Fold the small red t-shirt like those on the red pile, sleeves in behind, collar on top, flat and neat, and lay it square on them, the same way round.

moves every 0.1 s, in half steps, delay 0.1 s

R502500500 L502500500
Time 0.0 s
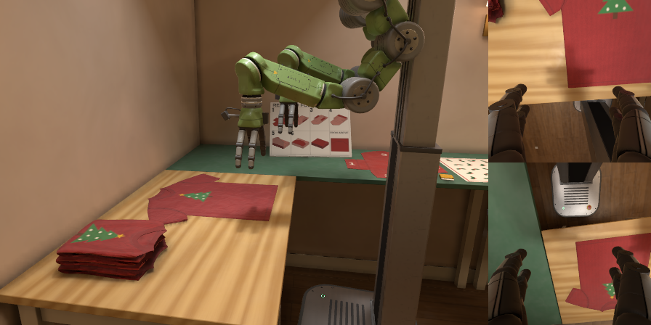C516 R541558579500600500473500404126t518426647i518574647m482574647r482426647e614514596 L504567498500600500527500596126t518574647i518426647m482426647r482574647e579521499

B501504500
B504514500
B509527501
B513539501
B515547501
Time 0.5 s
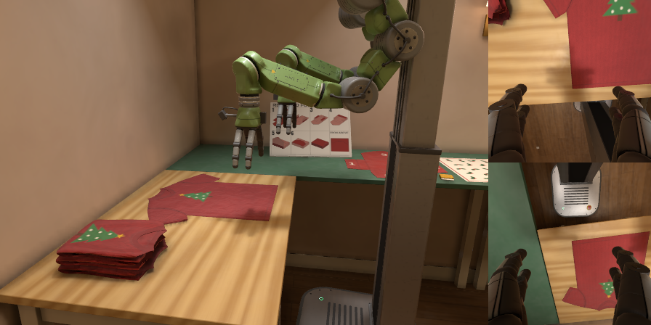C516 R538558574500600499473499404126t518426647i518574647m482574647r482426647e610514591 L501566493499600499527501596126t518574647i518426647m482426647r482574647e576521494

B517552501
B517553501
B516550501
B513542501
B510532501
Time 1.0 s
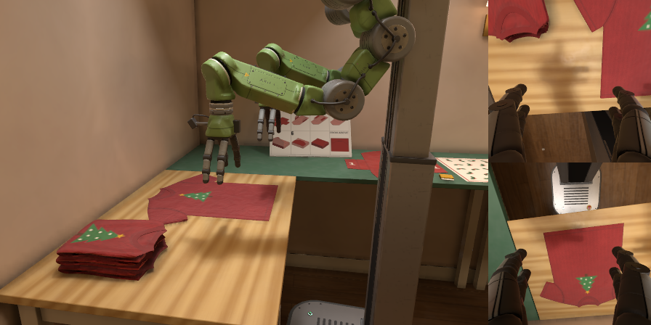C516 R520558547501600500473501404126t518426647i518574647m482574647r482426647e594514567 L483567466500600500527500596126t518574647i518426647m482426647r482574647e560521470

B506520501
hold
hold
hold
hold
